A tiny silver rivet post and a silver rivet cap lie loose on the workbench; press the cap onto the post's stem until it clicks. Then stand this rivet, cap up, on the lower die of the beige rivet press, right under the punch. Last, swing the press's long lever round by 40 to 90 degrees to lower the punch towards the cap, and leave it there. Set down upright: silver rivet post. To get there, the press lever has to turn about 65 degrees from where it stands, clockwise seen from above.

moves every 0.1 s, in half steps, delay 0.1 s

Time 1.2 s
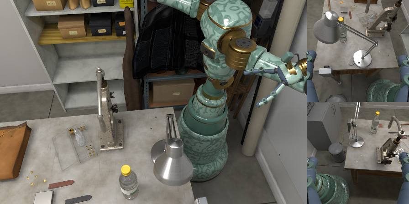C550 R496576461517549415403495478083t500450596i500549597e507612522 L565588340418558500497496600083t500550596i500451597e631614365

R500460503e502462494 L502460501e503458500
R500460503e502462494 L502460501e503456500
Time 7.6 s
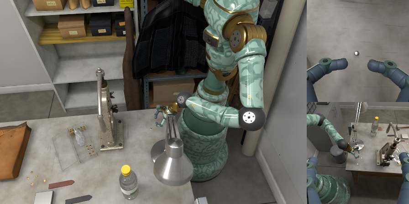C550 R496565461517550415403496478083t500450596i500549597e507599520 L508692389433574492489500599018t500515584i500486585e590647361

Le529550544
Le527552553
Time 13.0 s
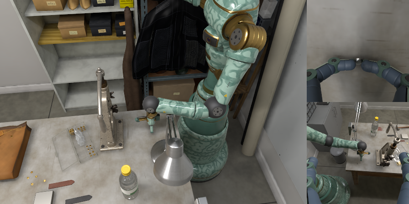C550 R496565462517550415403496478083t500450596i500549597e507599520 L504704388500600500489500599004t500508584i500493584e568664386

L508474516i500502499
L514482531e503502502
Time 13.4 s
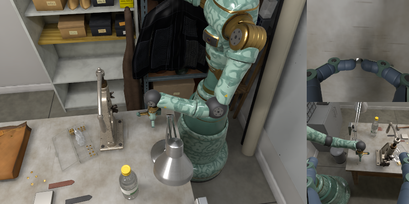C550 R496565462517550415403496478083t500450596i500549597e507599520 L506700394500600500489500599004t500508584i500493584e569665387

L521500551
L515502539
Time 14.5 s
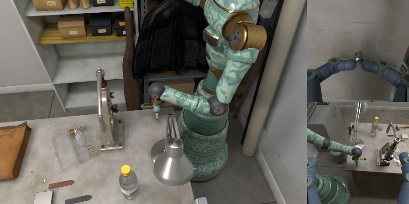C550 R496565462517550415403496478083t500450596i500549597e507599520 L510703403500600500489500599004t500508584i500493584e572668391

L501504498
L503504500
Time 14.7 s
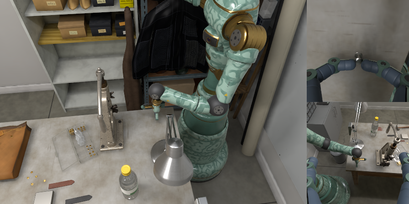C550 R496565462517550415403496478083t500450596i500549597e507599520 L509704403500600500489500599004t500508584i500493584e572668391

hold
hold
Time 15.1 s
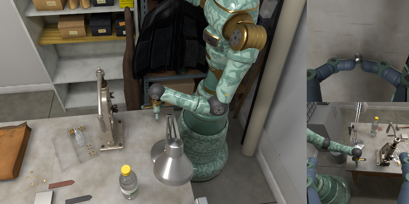C550 R496565462517550415403496478083t500450596i500549597e507599520 L510704404499600500489500599005t500508583i500493584e572668392

hold
hold
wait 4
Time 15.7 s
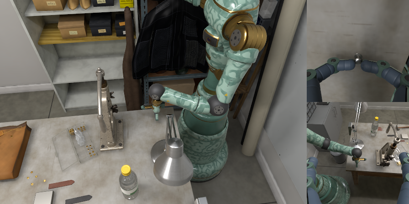C550 R496565462517550415403496478083t500450596i500549597e507599520 L510704404499600500489500599005t500508583i500493584e572668392

hold
hold
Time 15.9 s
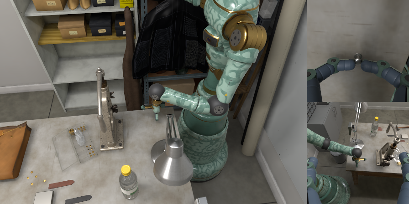C550 R496565462517550415403496478083t500450596i500549597e507599520 L510704404499600500489500599005t500508583i500493584e572668392

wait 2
Li500502500
Li500501500
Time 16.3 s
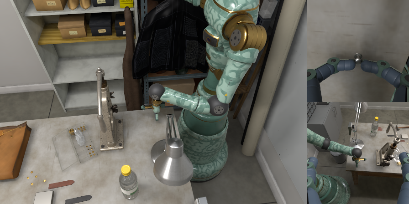C550 R496565462517550415403496478083t500450596i500549597e507599520 L510704404499600500489500599004t500508583i500493584e572668392

Lt500501500i500499500
Lt500502500i500498500
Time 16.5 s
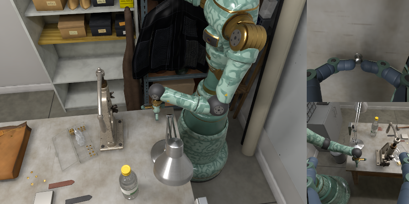C550 R496565462517550415403496478083t500450596i500549597e507599520 L510704404499600500489500599004t500508583i500493584e572668392

Lt500502500i500498500
hold
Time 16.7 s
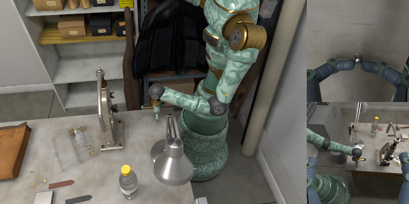C550 R496565462517550415403496478083t500450596i500549597e507599520 L510704403500600500489500599007t500509583i500492584e572668392

hold
Lt500501501i500499501
L501496498i500499501
L500494500
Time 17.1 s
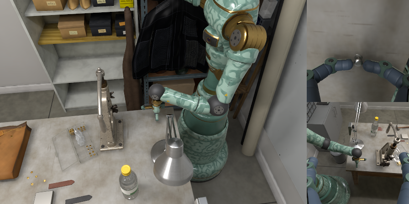C550 R496565462517550415403496478083t500450596i500549597e507599520 L510704403500600500489500599009t500511584i500490584e572668392

L502492501t500496500i500503500
L503492500t500495500i500505500
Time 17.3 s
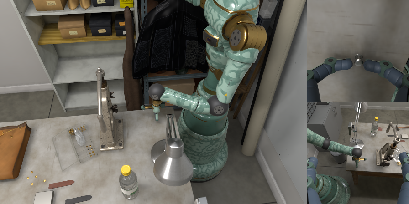C550 R496565462517550415403496478083t500450596i500549597e507599520 L509704403500600500489500599010t500511584i500490585e572668392

L503492500t500495500i500505500
Lt500496500i500505500
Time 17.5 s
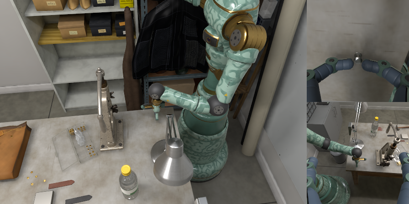C550 R496565462517550415403496478083t500450596i500549597e507599520 L510703403500600500489500599003t500507584i500493585e572668391

Lt500497500i500505500
Lt500497500
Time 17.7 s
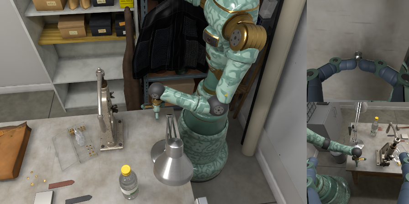C550 R496565462517550415403496478083t500450596i500549597e507599520 L510702403500600500489500599000t500505584i500495585e572668391

Lt500500499i500503498
Lt500496497i500507495
Lt500498498i500505497
hold
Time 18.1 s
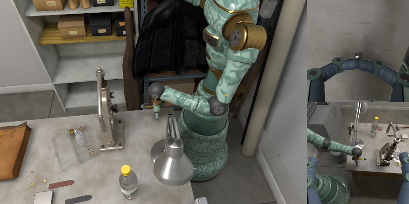C550 R496565462517550415403496478083t500450596i500549597e507599520 L510702404500600500489500599000t500504584i500497585e572668391

L503500500
L503504500
L503506500
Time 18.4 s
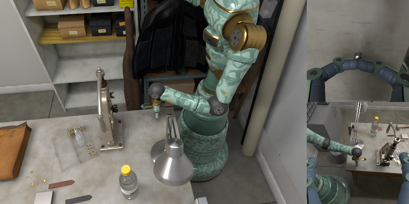C550 R496565462517550415403496478083t500450596i500549597e507599520 L510703403500600500489500599000t500504584i500497585e572668391

L503506500
L503506500t500497498i500506497
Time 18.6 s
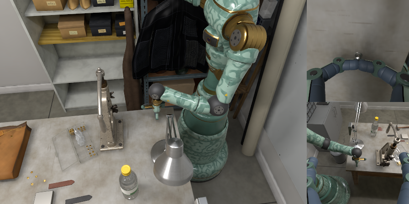C550 R496565462517550415403496478083t500450596i500549597e507599520 L510703403499600500489500599000t500505584i500497584e572668392

L503508500t500491494i500513490
L504510498t500487490i500519483
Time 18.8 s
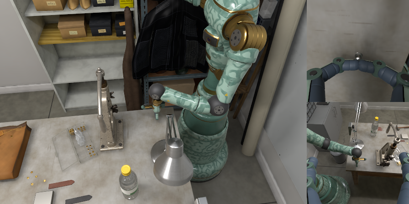C550 R496565462517550415403496478083t500450596i500549597e507599520 L510704403499600500489500599000t500504583i500497584e572668392

Lt500487489i500519482
L504510498t500487490i500519483
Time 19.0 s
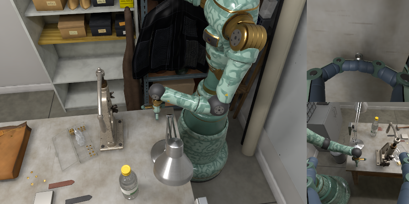C550 R496565462517550415403496478083t500450596i500549597e507599520 L510704403499600500489500599000t500504583i500497583e572668392

L504512498
hold
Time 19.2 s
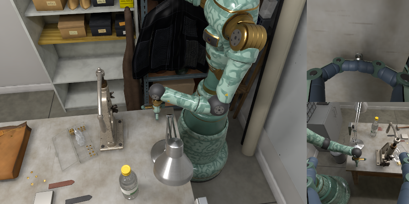C550 R496565462517550415403496478083t500450596i500549597e507599520 L510704403499600500489500599000t500504582i500497583e572668392

L506514499
L506516499
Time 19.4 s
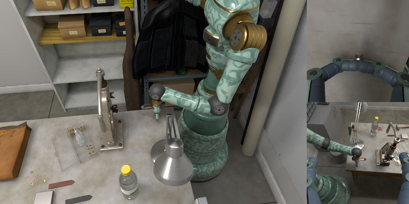C550 R496565462517550415403496478083t500450596i500549597e507599520 L510704403499600500489500599000t500504582i500497583e572668392

hold
L504512498
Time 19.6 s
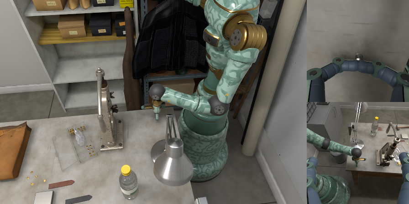C550 R496565462517550415403496478083t500450596i500549597e507599520 L510704403499600500489500599000t500504582i500497583e572668392

L503508500
L503502500
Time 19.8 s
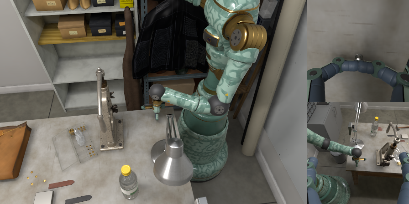C550 R496565462517550415403496478083t500450596i500549597e507599520 L510704403499600500489500599000t500504582i500497583e572668392

L503498500
L501492498
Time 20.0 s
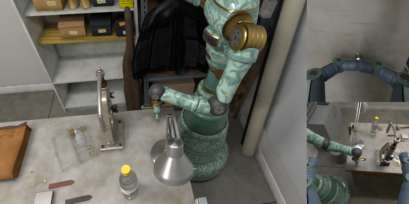C550 R496565462517550415403496478083t500450596i500549597e507599520 L510704403499600500489500599000t500504583i500497583e572668392

L501488498
hold
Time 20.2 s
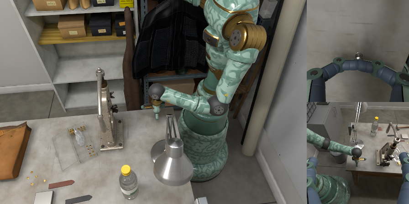C550 R496565462517550415403496478083t500450596i500549597e507599520 L510703403500600500489500599000t500503584i500497584e572668391

Li500520481
hold
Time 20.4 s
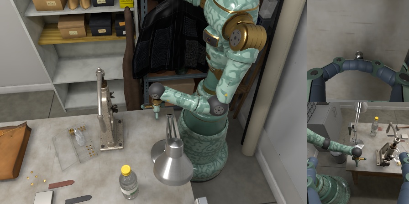C550 R496565462517550415403496478083t500450596i500549597e507599520 L510702403500600500489500599000t500504584i500498585e572668391

L502498501t500487488
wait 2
L503498500496496512500t500488489i500519482
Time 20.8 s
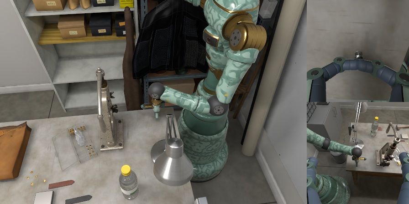C550 R496565462517550415403496478083t500450596i500549597e507599520 L510702403500600500489500599000t500504584i500498585e572668392

L504500501494494525500t500495494i500510490
L504500501493492532500t500506499i500496498
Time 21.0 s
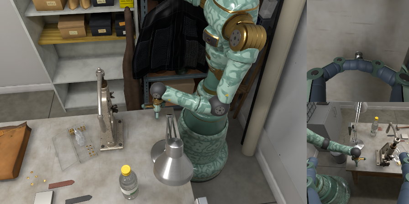C550 R496565462517550415403496478083t500450596i500549597e507599520 L509702403493600498487501599000t500504584i500498585e573668391

L504500501492492534500t500511501i500488500
L504500501491492536500t500511502
